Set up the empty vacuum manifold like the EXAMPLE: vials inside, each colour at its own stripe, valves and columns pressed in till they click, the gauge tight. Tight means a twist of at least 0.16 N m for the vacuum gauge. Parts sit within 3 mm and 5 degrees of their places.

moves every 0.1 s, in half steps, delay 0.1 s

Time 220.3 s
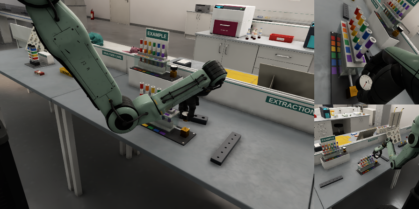C528 R536621457499600499475500597035t520530648i531584650m508584649r486551567e473592401

R498536500
R498524500
R500512502
R500504502
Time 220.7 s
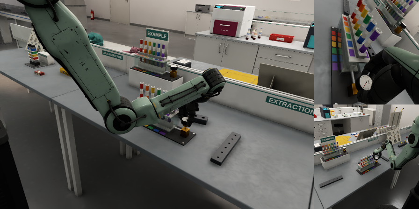C528 R536627457500600500475500597035t520530648i531584650m508584649r486551567e471593401

hold
hold
R500502498
R500508498
R500510498
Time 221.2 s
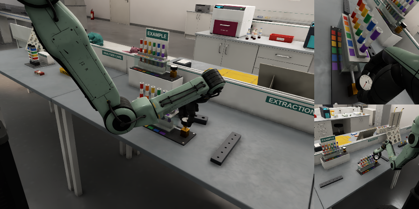C528 R536628457500600500475500597035t520530648i531584650m508584649r486551567e471593401

R500508500
R500508500
R498508500
R498508500
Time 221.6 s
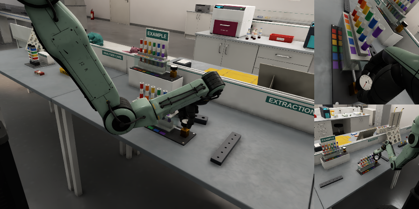C528 R536630457500600500475500597035t520530648i531584650m508584649r486551567e471593400

R500506500
R500504500
hold
hold
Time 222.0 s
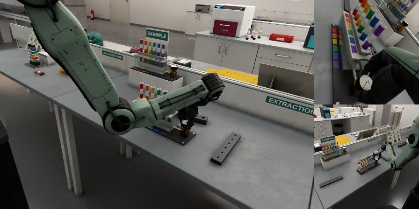C528 R536631457500600500475500597035t519529648i531584650m508583649r486551567e470593400

R500504500500514500500t503520495i498489498m500490497r500501500
R500504500500530500500t503521495
R498504500500538500500
R498504500500538500500
